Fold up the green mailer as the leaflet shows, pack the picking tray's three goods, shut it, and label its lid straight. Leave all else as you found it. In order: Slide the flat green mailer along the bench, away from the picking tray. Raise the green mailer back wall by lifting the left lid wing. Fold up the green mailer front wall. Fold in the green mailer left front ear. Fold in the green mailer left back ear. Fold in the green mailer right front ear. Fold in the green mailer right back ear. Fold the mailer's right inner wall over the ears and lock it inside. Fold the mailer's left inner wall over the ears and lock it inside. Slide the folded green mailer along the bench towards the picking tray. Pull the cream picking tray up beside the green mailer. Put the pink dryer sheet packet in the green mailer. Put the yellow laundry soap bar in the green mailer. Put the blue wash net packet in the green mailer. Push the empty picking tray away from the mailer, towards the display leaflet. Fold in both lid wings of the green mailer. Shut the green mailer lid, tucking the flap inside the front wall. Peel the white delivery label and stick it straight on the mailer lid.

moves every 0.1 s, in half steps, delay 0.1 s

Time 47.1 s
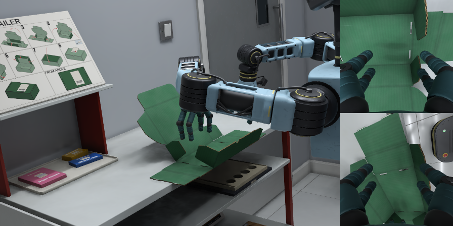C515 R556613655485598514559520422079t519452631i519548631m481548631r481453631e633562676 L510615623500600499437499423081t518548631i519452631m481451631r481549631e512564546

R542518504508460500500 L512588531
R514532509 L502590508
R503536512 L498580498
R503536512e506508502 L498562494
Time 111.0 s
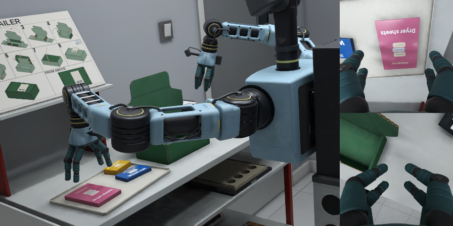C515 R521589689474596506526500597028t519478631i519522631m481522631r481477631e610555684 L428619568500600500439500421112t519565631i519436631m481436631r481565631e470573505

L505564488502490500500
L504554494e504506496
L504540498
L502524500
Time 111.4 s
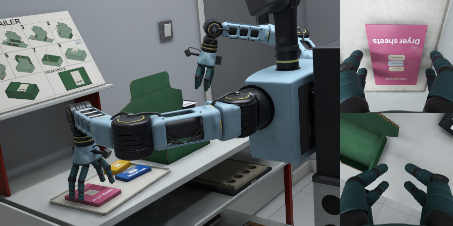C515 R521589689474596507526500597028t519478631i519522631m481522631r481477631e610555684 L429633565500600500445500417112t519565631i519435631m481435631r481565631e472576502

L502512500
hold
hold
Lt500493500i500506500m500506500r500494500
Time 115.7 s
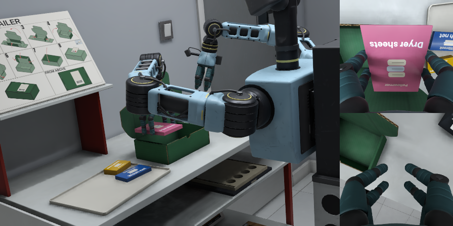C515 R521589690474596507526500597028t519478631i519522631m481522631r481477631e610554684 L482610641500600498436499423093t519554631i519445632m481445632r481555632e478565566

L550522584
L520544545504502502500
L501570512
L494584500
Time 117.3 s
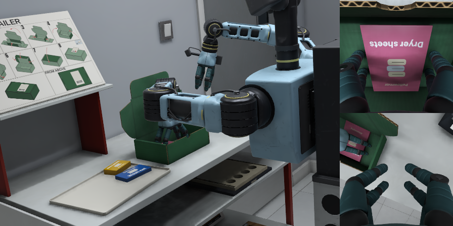C515 R521589690474596506526500597028t519478631i519522631m481522631r481477631e610554684 L487635652500600500435500424112t519564631i519436632m481435631r481564632e484576576

Lt500499500
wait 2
L500496496
L500478496
L500454498
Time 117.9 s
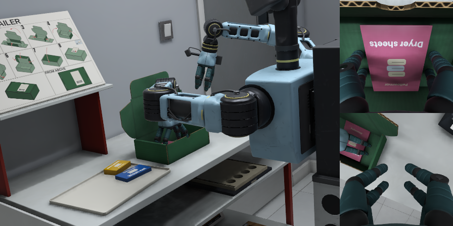C515 R521589690474596506526500597028t519478631i519522631m481522631r481477631e610554684 L487635652500600499435500424112t519564631i519436632m481436631r481564631e484576576

L502420498
L502402498
L502420496
hold
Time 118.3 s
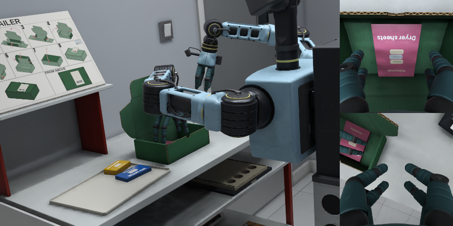C515 R521589690474596506526500597028t519478631i519522631m481522631r481477631e610554684 L487620653500600500435500424112t519564631i519436632m481436631r481564631e485569576

hold
hold
hold
hold
hold
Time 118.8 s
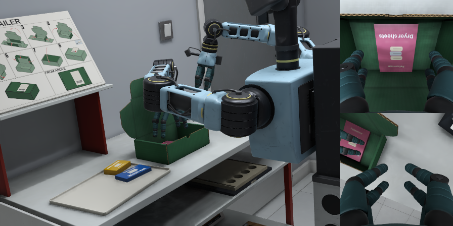C515 R521589690474596506526500597028t519478631i519522631m481522631r481477631e610554684 L487618652500600500435500424112t519564631i519436632m481436631r481564631e485569576

hold
hold
L500500496
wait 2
L491466482500504500500t500488500i500511499m500512500r500488500
L480440463500508500500
L460442430500516500500t500489500i500510500m500512500r500489500
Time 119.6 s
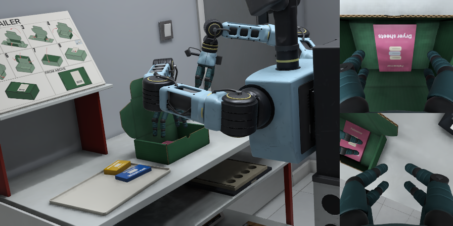C515 R521589690474596506526500597028t519478631i519522631m481522631r481477631e610554684 L486614650500600500434499425095t519554632i519444632m481444631r481556632e484567574

L445466401500524500500t500489500i500511500m500511500r500489500
L434486383500530498500t500490500i500512500m500511500r500489500
L430492377498532498500t500499500i500501500m500502500r500499500
L428496378498532498500t500495500i500508500m500509500r500491500e454500388
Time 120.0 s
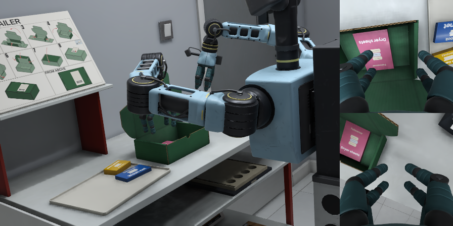C515 R521589689474596506526500597028t519478631i519522631m481522631r481477631e610554684 L477610635500600501424500435074t519544631i519454631m481455631r481545632e475565561

L424496382498532500500t500499500i500501500m500501500r500499500
L416496388498536500500t500493500i500510500m500509500r500491500
L411498396498540500500t500499500i500502500m500501500r500499500
L405500407498542498500t500496500i500506500m500507500r500493500
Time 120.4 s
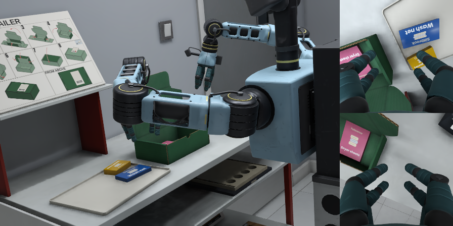C515 R521589689474596506526500597028t519478631i519522631m481522631r481477631e610555684 L463609615499600501412500452066t519541632i519459632m481460631r481541632e468566541

L404502421498544500500t500501500i500499500m500498500r500502500
L413506446498550500500
L429508476498558500500
L451514513498570502500r500502499
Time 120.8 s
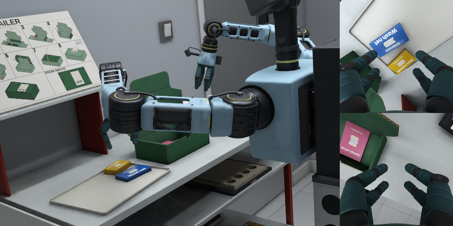C515 R521589689474596507526500597028t519478631i519522631m481522631r481477631e610555684 L446610602501600500402501483066t519541632i519459632m481459631r481541632e467568529

L470518542500580502500
L483522567500586502500
L492522575500584502500
L497516556500560502500
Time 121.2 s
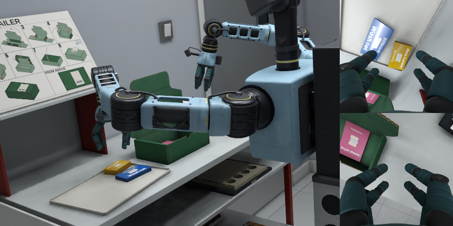C515 R521589689474596507526500597028t519478631i519522631m481522631r481477631e610554684 L441613611501600500405501532066t519541632i519459632m481459631r481542631e467569540

hold
hold
hold
hold
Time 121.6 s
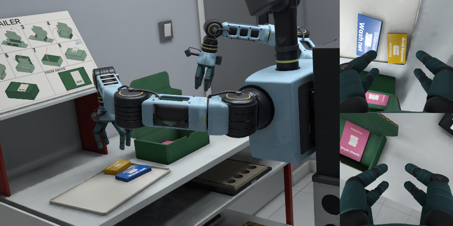C515 R521589689474596507526500597028t519478631i519522631m481522631r481477631e610554684 L441615615500600499410500544066t519541632i519459632m481459631r481542631e468570544

hold
hold
L502500500
L502498500
hold
L502498500
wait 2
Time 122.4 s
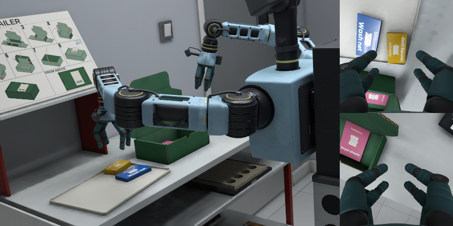C515 R521589689474596507526500597028t519478631i519522631m481522631r481477631e610555684 L441615616500600500410500544066t519541632i519459632m481459631r481542631e468570544

hold
L500538496t500499500i500502500m500503500r500496501
L498576496500502500500t500494499i500509499m500510499r500489500
L498596494t500498499i500503499m500503499r500496500
L500588496t500492499i500511499m500511499r500489499
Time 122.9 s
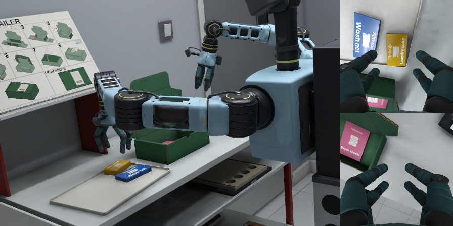C515 R521589689474596507526500597028t519478631i519522631m481522631r481477631e610555684 L441623615500600499410500544059t519538631i519463631m481463631r481536631e468574544

L502562496t500502500i500497500m500496500r500504500
L502538498
L502516498
hold
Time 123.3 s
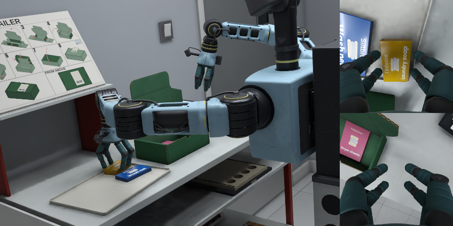C515 R521589689474596507526500597028t519478631i519522631m481522631r481477631e610554684 L440633615500600500411500545060t519538631i519463631m481463631r481537631e467577543

L502502498
Lt500494500i500506500m500506500r500494500
Lt500488500i500512500m500512500r500488500
Lt500488500m500512500
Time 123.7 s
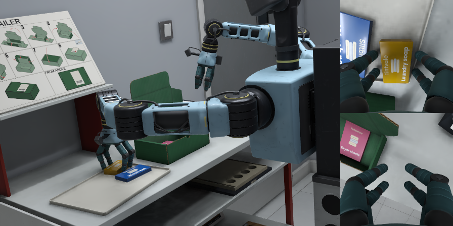C515 R521589689474596507526500597028t519478631i519522631m481522631r481477631e610555684 L440633615499600500411500545058t519537631i519464631m481463631r481536631e467577543

Lt500497499i500505499m500505499r500494499
Lt500493499i500510498m500511498r500489498
Lt500489498i500517496m500518496r500482496
Li500516496m500517496
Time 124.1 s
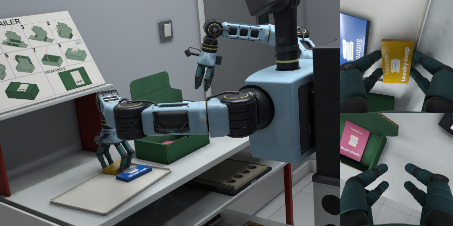C515 R521589689474596507526500597028t519478631i519522631m481522631r481477631e610555684 L440633615499600500411499545049t519534631i519469631m481468631r481532631e467577543

Li500514497
Lm500515497
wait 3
L504498498
L504480498
L502454498
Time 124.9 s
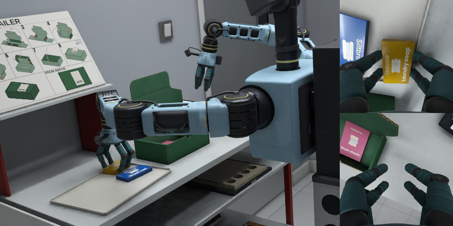C515 R521589689474596507526500597028t519478631i519522631m481522631r481477631e610555684 L440633615499600500411499545047t519534631i519470631m481469631r481532631e467577543

L502414498
L502394498
L502416498
L502454500
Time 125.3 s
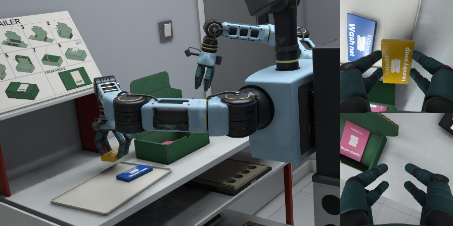C515 R521589689474596507526500597028t519478631i519522631m481522631r481477631e610554684 L440619615500600500411500545047t519533631i519470631m481469631r481532631e468573543

L502486498500500500500
hold
hold
L504486468500468500500e495492474
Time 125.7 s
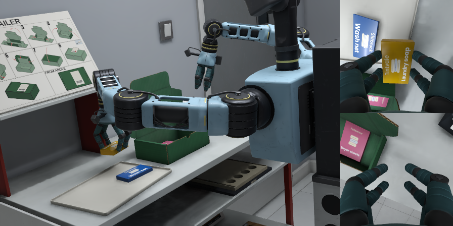C515 R521589689474596506526500597028t519478631i519522631m481522631r481477631e610555684 L440616615500600500411500545047t519533631i519470631m481469631r481532631e468571544

L509472439500436500500e491486444
L516464423500414500500e492484424
L524466429500410500500
L540472456500416500500
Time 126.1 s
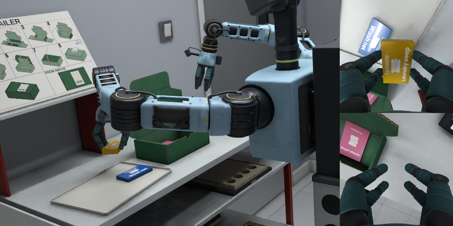C515 R521589689474596506526500597028t519478631i519522631m481522631r481477631e610554684 L442612606499600500400499510047t519533631i519470631m481469631r481532631e467569535

L558478489498424498500
L580484528498434498500
L595490559500440498500
L604496583500446500500
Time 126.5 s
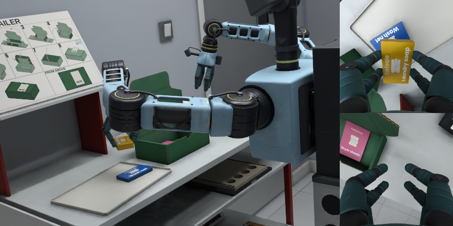C515 R521589689474596507526500597028t519478631i519522631m481522631r481477631e610555684 L454608607499600500408499461047t519533631i519470631m481469631r481532631e467567532

L603498597500452500500
L596500607500460500500
L588502614502466498500
L582502620502472498500
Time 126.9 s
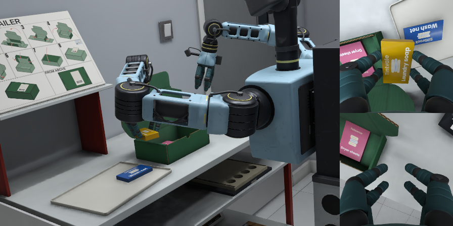C515 R521589690474596507526500597028t519478631i519522631m481522631r481477631e610554684 L471608625499600499422499438047t519533631i519470631m481469631r481532631e470565550

L578502622502474500500
L578502622502474500500
L574504616502476502500
L550522582502482502500
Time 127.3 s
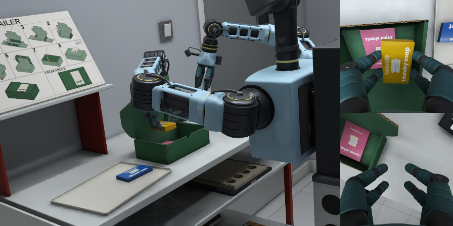C515 R521589690474596507526500597028t519478631i519522631m481522631r481477631e610554684 L484609647500600498433499426047t519533631i519470631m481469631r481532631e482564572

L522542543
L501564512
L494574500504500500500
L498576496
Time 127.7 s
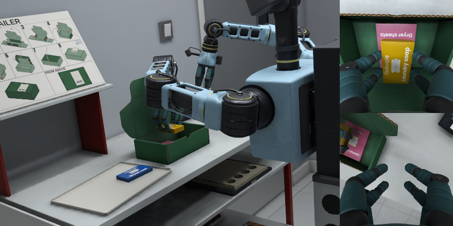C515 R521589690474596506526500597028t519478631i519522631m481522631r481477631e610554684 L487617653500600499436499423047t519533631i519470631m481469631r481532631e486567577

L502570498
L502554498
L500540496t500492499i500511498m500512498r500487498
L500522496t500497499i500504499m500504499r500496499
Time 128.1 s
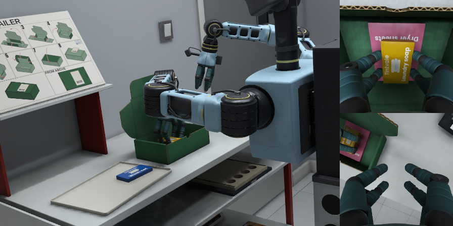C515 R521589690474596506526500597028t519478631i519522631m481522631r481477631e610555684 L487629653500600499436499423047t519533631i519470631m481469631r481532631e485573576

Lt500501500i500499500m500499500r500501500
Lt500503500i500497500m500497500r500503500
Lt500505500i500495500m500495500r500505500
Lt500508500i500491500m500492500r500508500
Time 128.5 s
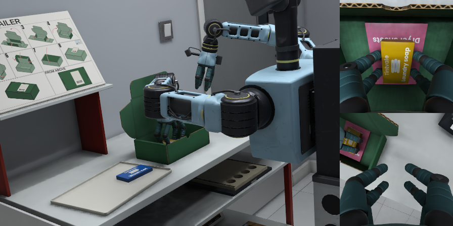C515 R521589690474596506526500597028t519478631i519522631m481522631r481477631e610554684 L487631653500600500436500423052t519535631i519467631m481466631r481534631e485574576

Lt500505500
Li500495500m500496500r500504500
hold
hold
hold
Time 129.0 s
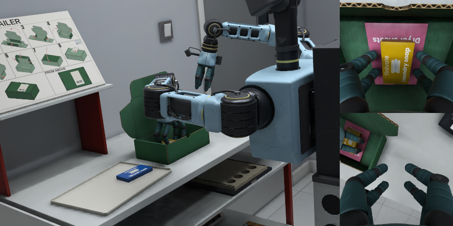C515 R521589690474596506526500597028t519478631i519522631m481522631r481477631e610554684 L487631653500600500436500423065t519541631i519460631m481460631r481540631e485574576

L500490498
L500474496
L500438496
L500410496
L502424498
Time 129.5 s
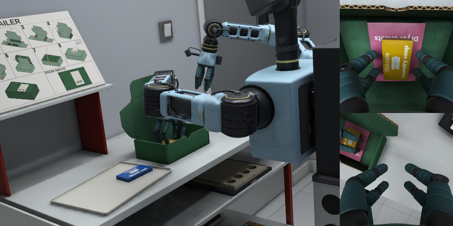C515 R521589690474596506526500597028t519478631i519522631m481522631r481477631e610554684 L487624653500600500436500423065t519541631i519460631m481460631r481540631e485570576

hold
L500488496
hold
L500500496
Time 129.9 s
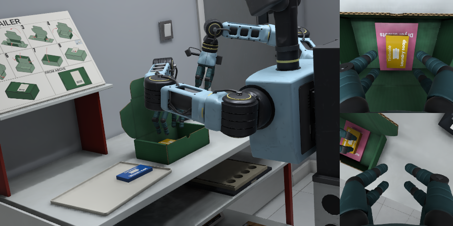C515 R521589690474596506526500597028t519478631i519522631m481522631r481477631e610554684 L487617653500600500436500423065t519541631i519460631m481460631r481540631e486568576

L500494494500502500500t500503500i500497500m500497500r500503500
L491468480500506500500
L480444459500512500500
L458448424500522500500
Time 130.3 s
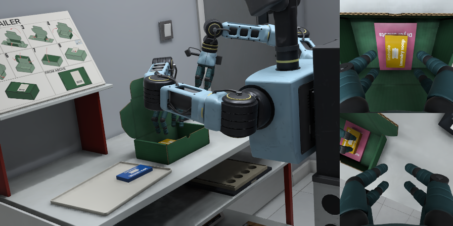C515 R521589690474596506526500597028t519478631i519522631m481522631r481477631e610554684 L486614651500600500434500425070t519543631i519458631m481458631r481542631e484566574

L443472395500532500500
L432492377500538500500
L431502373498540498500
L440504387498544498500
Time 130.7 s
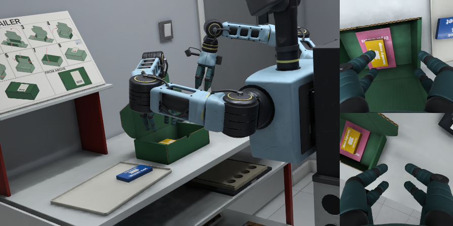C515 R521589690474596506526500597028t519478631i519522631m481522631r481477631e610554684 L478609637499600501423500436071t519543631i519457631m481457631r481543631e475565560

L447504405498550498500e470506413
L454506420498564500500e480504427
L456508426498578500500
L456512432498590500500
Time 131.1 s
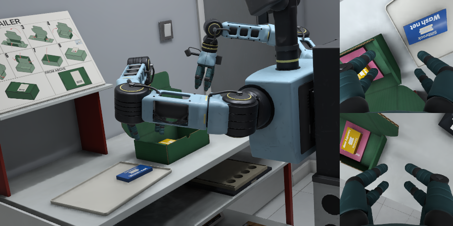C515 R521589689474596506526500597028t519478631i519522631m481522631r481477631e610554684 L468610619500600501408500462071t519543631i519457631m481457631r481543631e468566543

L457514436498594500500
L461516444498594500500
L467516452498594500500
L470514457498594500500
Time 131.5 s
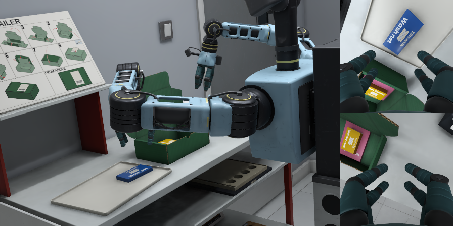C515 R521589689474596506526500597028t519478631i519522631m481522631r481477631e610555684 L459613607500600500403500524071t519543631i519457631m481457631r481543631e466569530

L472512461500588500500
L480508471500562500500
hold
hold
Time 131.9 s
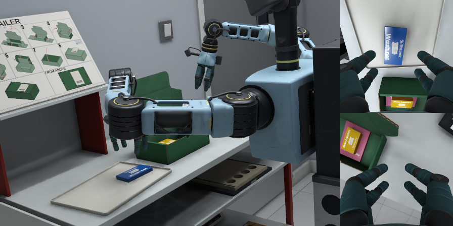C515 R521589689474596506526500597028t519478631i519522631m481522631r481477631e610555684 L455615601500600500424500566071t519543631i519457631m481457631r481543631e466571526

L502500500
hold
L502504498
L504528496
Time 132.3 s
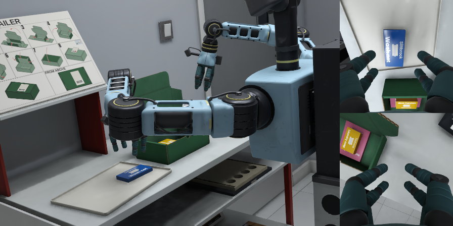C515 R521589689474596507526500597028t519478631i519522631m481522631r481477631e610555684 L455615601500600500425500567071t519543631i519457631m481457631r481543631e466571526

L506556496
L508574496
L508576496
L506566496
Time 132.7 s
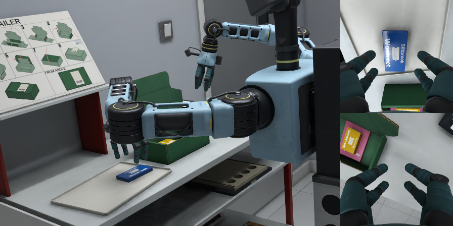C515 R521589689474596507526500597028t519478631i519522631m481522631r481477631e610555684 L455625600500600500425500567071t519543631i519457631m481457631r481543631e466575525

L504554498
L502538498
L502524498e498502502
L500512498
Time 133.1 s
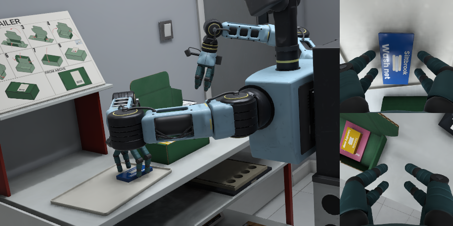C515 R521589689474596507526500597028t519478631i519522631m481522631r481477631e610555684 L456634600500600500425500567071t519543631i519457631m481457631r481543631e466578524

hold
hold
Lt500493500i500506500m500506500r500494500
Lt500487500i500512500m500512500r500488500
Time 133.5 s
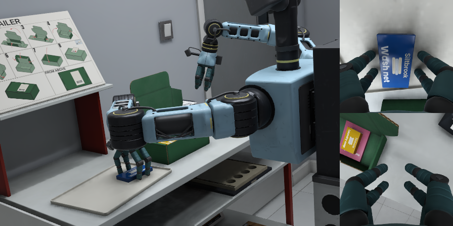C515 R521589689474596507526500597028t519478631i519522631m481522631r481477631e610554684 L456635600500600500425500567069t519542631i519457631m481457631r481542631e466577524

Lt500487500i500512500m500512500r500488500
Lt500495500i500511500m500511500r500489500
Lt500501500i500499500m500499500r500495500
Lt500497500i500504500m500504500
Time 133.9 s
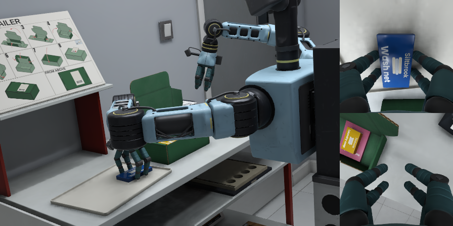C515 R521589689474596507526500597028t519478631i519522631m481522631r481477631e610554684 L456635600500600500425500567053t519534631i519465631m481465631r481534631e466577524

Lt500490499i500512498m500512498r500488498
Lt500485497i500521496m500521496r500481496
Li500522495m500522495r500480495
hold
Lr500481496
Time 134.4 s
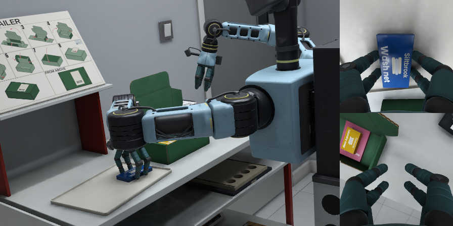C515 R521589689474596507526500597028t519478631i519522631m481522631r481477631e610554684 L456635600500600500425500567050t519531631i519466631m481466631r481532631e466577524

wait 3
L502498498
L502478498
L502452498
L502416500
L502396500
L502418500
